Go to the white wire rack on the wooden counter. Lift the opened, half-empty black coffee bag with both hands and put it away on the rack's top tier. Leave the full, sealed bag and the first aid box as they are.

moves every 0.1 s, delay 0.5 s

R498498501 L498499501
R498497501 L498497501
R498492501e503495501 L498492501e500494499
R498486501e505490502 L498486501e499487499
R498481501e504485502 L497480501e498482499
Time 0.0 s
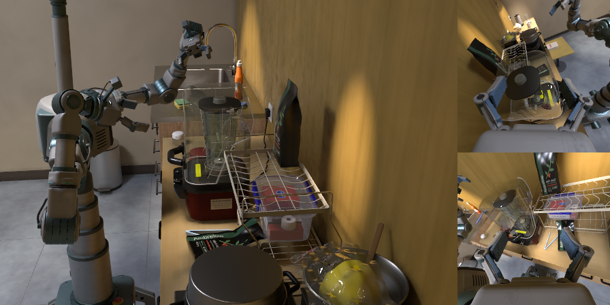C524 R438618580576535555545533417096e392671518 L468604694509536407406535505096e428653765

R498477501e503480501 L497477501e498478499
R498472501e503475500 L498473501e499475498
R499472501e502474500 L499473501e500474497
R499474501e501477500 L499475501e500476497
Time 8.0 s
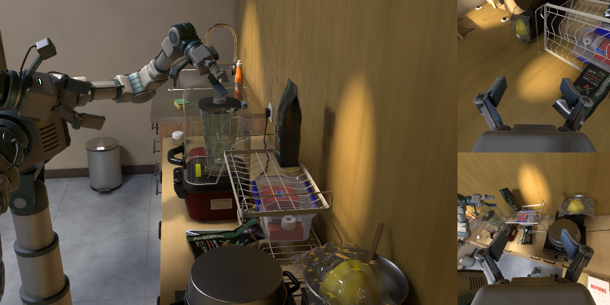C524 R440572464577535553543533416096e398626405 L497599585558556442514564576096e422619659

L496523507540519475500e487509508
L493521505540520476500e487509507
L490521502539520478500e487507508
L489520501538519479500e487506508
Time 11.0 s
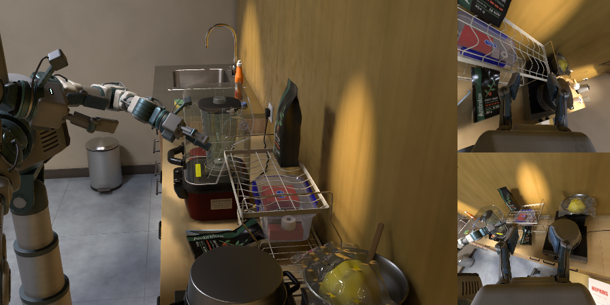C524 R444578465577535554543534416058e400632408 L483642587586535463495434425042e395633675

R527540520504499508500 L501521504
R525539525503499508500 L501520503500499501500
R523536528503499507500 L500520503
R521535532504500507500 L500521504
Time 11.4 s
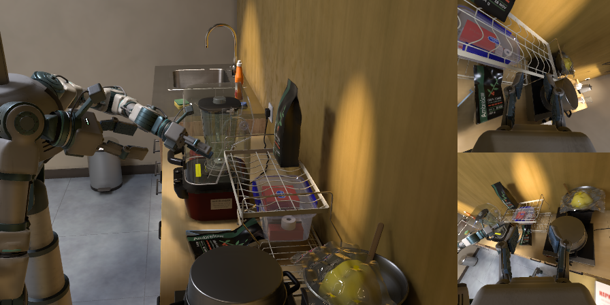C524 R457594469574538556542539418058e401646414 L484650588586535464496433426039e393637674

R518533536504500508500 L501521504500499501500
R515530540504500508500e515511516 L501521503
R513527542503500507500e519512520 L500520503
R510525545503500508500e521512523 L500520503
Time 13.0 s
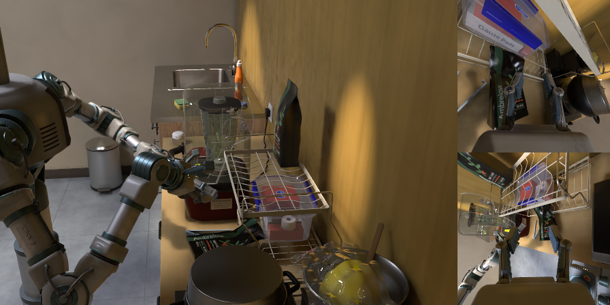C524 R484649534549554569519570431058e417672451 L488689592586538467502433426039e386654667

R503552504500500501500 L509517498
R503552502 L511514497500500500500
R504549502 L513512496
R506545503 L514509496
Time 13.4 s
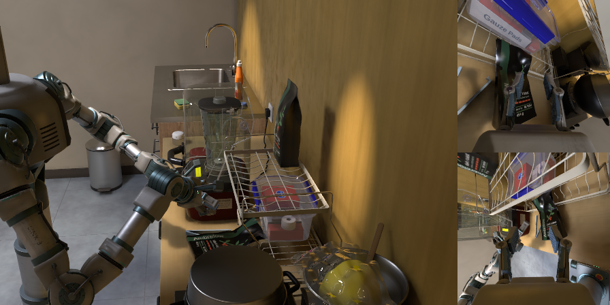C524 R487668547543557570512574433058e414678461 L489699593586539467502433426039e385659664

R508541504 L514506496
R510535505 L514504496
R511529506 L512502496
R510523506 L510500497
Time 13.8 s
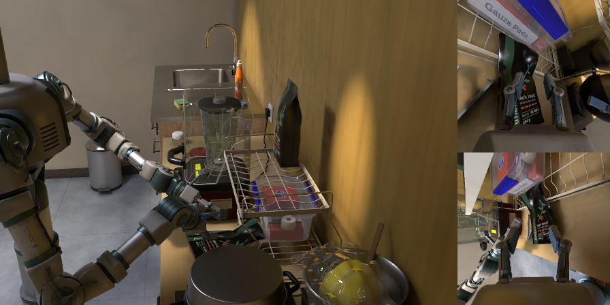C524 R489691551541557571510574434058e407682463 L493707592586539467502433426039e387664659

R509518505 L508499498
R507511504 L505499497
R505507502 L503499498
hold
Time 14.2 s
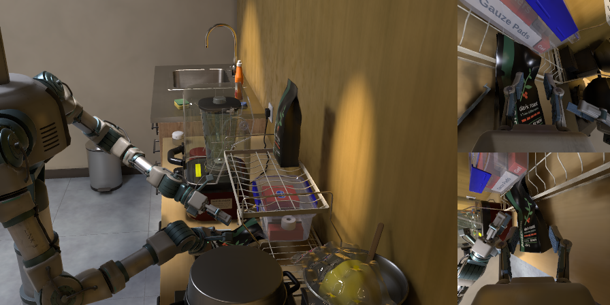C524 R492709554542557571510574434058e405684467 L500711591586539467502433426039e391666654

hold
hold
hold
hold
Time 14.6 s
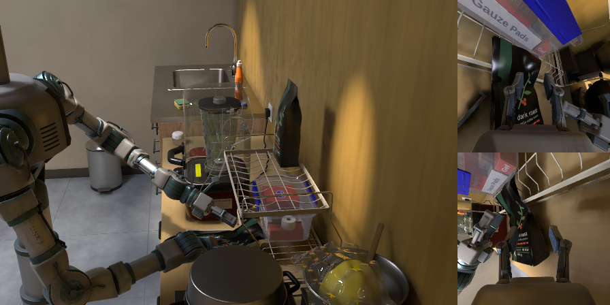C524 R497718557542557571510574434058e408684472 L504712590586539467502433426039e395666652

hold
R499498499 L499497498
R498497498
hold
R499498499 L498498499
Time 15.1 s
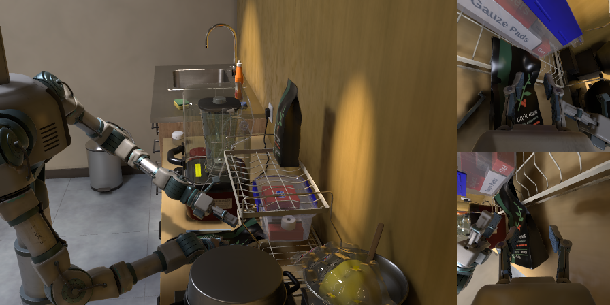C524 R498719557542557570510574434058e409684473 L504712590586539467502433426039e395666652

hold
hold
R501501503 L502498499
R504504508 L506498497
R507506514 L511499495
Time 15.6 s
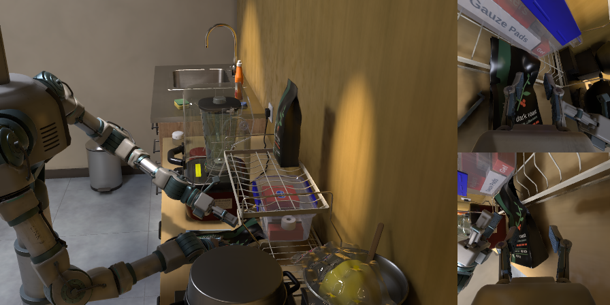C524 R497718557542557570510574434058e408684472 L504711589586539467502433426039e395666652

R510509518500499500500 L514499493
R511510521 L517498492
R512511523 L519499492
R511510523 L519499491
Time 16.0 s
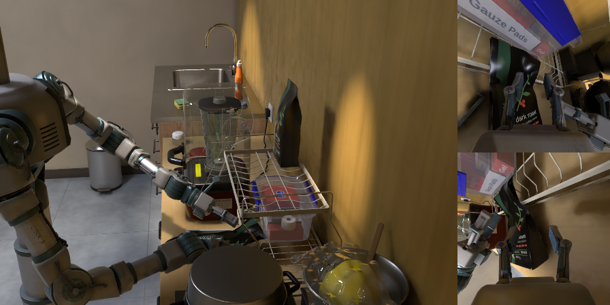C524 R498719558542557570510574434058e409684473 L505711589586539467502433426039e395666652

R509508521 L518499491
R507506518 L516498493
R506504515 L514498494
R504502513 L512498494
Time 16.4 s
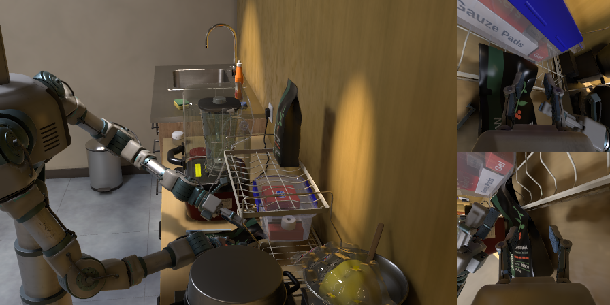C524 R503724567541557571510574434058e414682481 L512712586586539467502433426039e401665648

R502501510 L509498495
R501499505 L505498496
hold
R499498499
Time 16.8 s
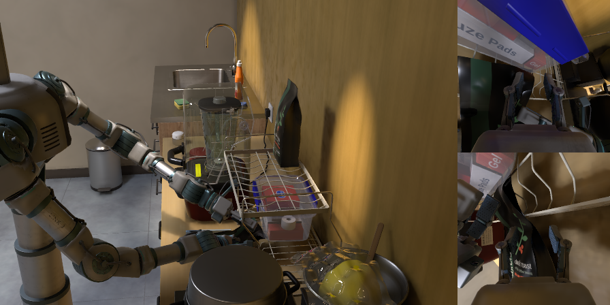C524 R507728576541557571510574434058e420679492 L520712583586539467502433426039e408665642

hold
hold
hold
hold
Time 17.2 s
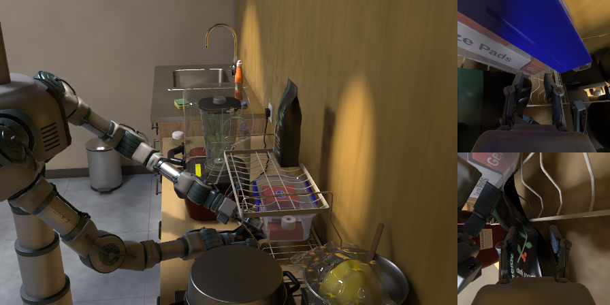C524 R509729580541557571510574434058e422676497 L524712582586539467502433426039e412664638

R498498499500500500460 L500498499
R498498499500500500460 L501498499
R499498499500500500460
R499498499500500500490 L501498499
R499499498500500500490 L502498499
R499498499500500500491 L502498499
R495496500500500500490
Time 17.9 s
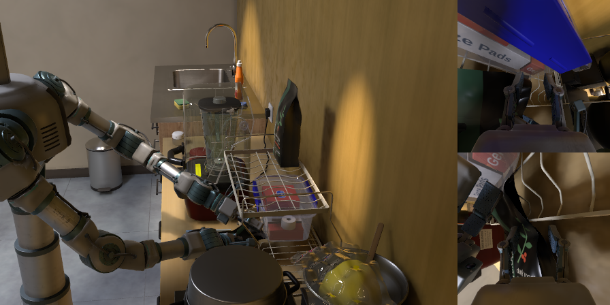C524 R509729580541557571510574434047e423676497 L524712582586539467502433426039e412664638

R490495500500500500491
R487495500500500500493
R486494501500500500490
R485495501500500500494
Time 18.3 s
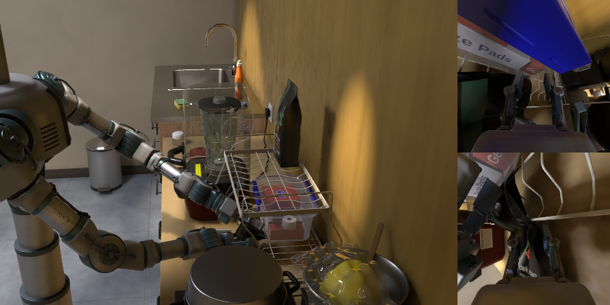C524 R509729580541557571510574434025e423676497 L525712582586539467502433426039e412663638

R484497500
R482497499500499500494
R481498499
R480498499500500501500
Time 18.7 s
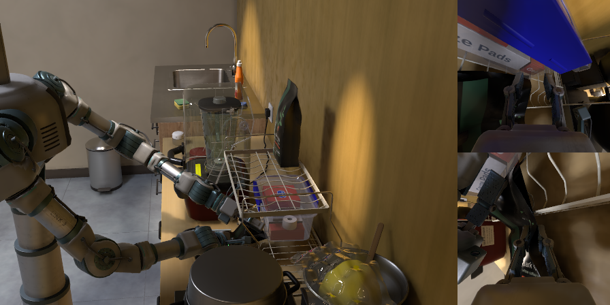C524 R505727581541557571510574434009e420678495 L525712582586539467502433426039e413663638

R480498499 L503498499
R479500499 L504498500500499500497
R478500499 L505497500500499500509
R480499499
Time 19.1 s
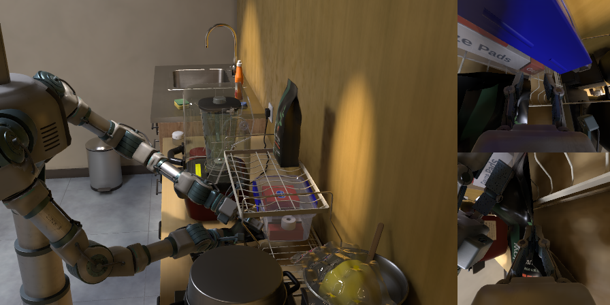C524 R500726581542557571511574434001e416681493 L524712582586539467502433426039e412663638

R481499499
R483498499
R482499499
R485501499
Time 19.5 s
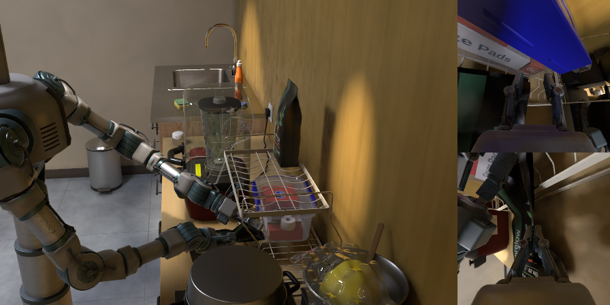C524 R494724581543557571511574434001e410684491 L524712582586539467502433426037e412664638

hold
hold
hold
hold
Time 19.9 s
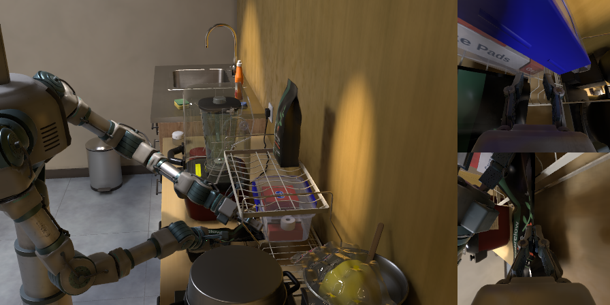C524 R489723580543557570511574434001e405686489 L524712581586539467502433426039e412663638

hold
hold
hold
hold
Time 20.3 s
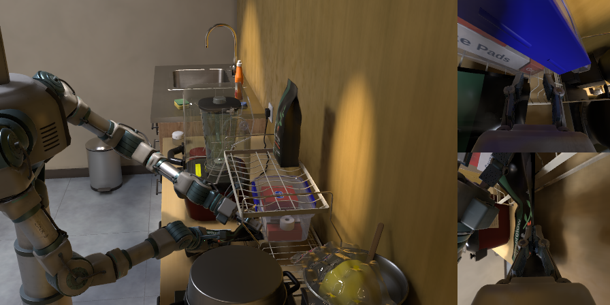C524 R488723580543556571511574434001e404687489 L523712581586539466502433426039e412663638

hold
hold
hold
hold
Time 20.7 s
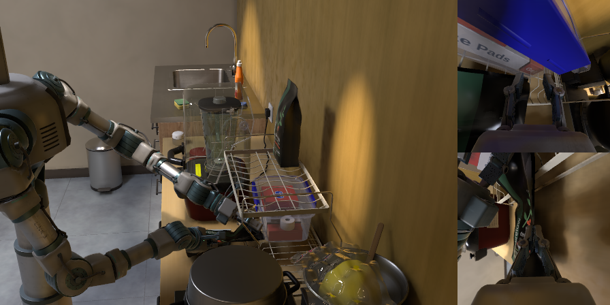C524 R488723580543556570511574434001e403687489 L524712581586539467502433426039e412663638

hold
hold
hold
hold
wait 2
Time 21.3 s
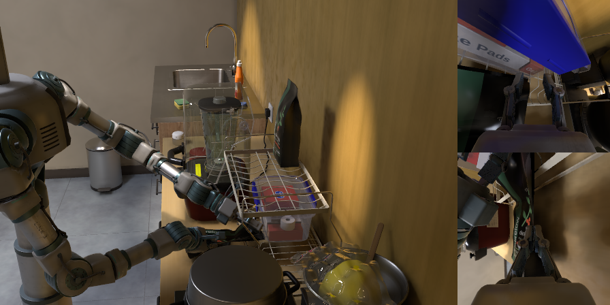C524 R487724580543557571510574434001e403687489 L524712581586539467502433426039e412663638

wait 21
L504497501500499500497
L504497501500499500496
hold
L504498502500499499503
hold
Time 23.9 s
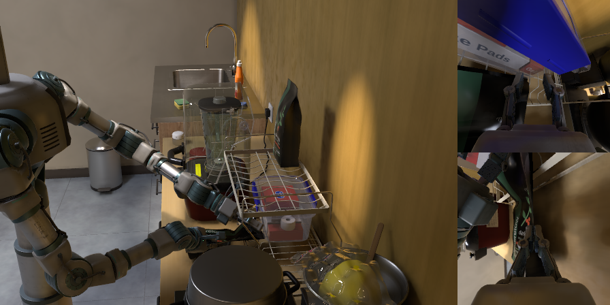C524 R487724580542557571511574434001e403687489 L524712581586539467502433426039e412663638

hold
hold
hold
hold
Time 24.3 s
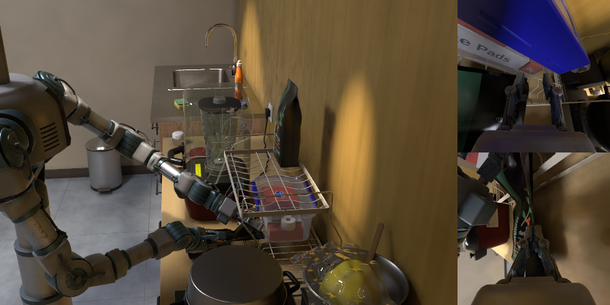C524 R487724580542557571511574434001e404687489 L524712581586539466502432426035e412663638

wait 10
R500500499500499501540
R506500497500499501540
R513501496500499501540
R520501497500500500538
R524502498
R526502501
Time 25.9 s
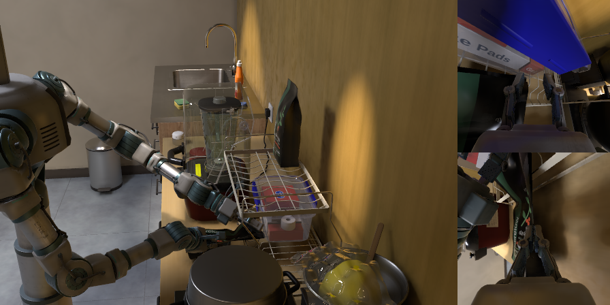C524 R487724580542557571511574434001e404687489 L524712581586539466502432426038e412664638

R524503503
R520503504
R514502504
R510501502
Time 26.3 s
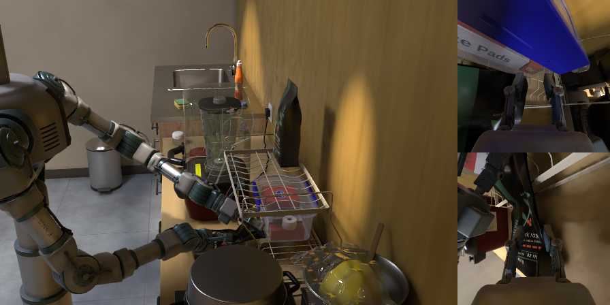C524 R493725579541557571511574434046e409685489 L525712582586539467502432426039e413663637

R505500501
hold
hold
hold
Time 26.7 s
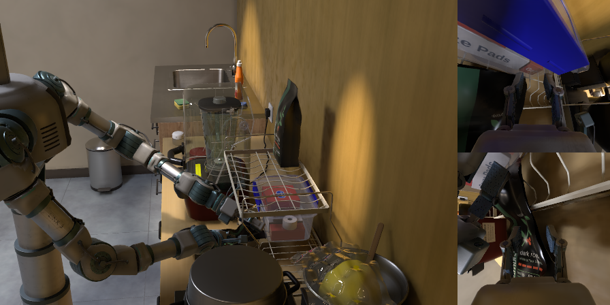C524 R504727581541557571511575434048e419679495 L525712582586539467502432426039e413663637

hold
hold
hold
hold
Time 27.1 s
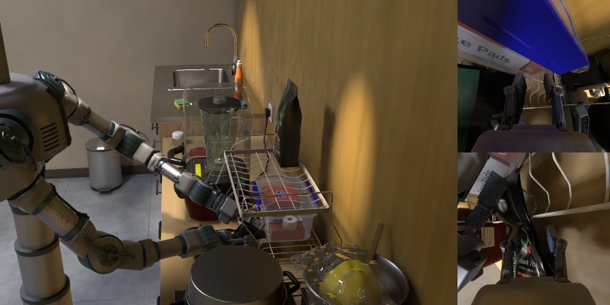C524 R507728582541557571511574434048e421677497 L525712582586539467502432426039e413664637

hold
hold
R499500503
R498502507
hold
R498499501
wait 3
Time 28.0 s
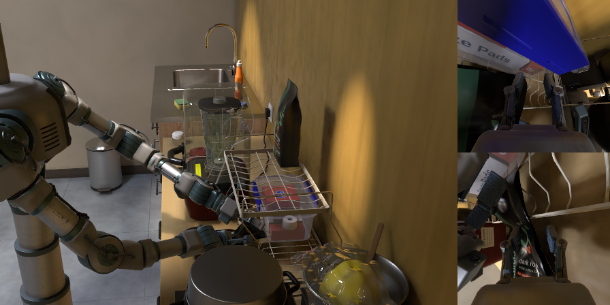C524 R507728583541557571511574434048e422677498 L525712582586539467502432426039e413664637

R499497499500500500460
R499497499500500500460
R499498499500500500460
R499498499500500500466
hold
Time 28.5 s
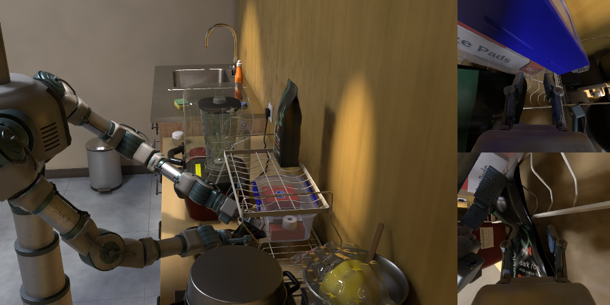C524 R507729584541557571511574434048e422676499 L525712582586539467502432426039e413664637

hold
hold
hold
hold
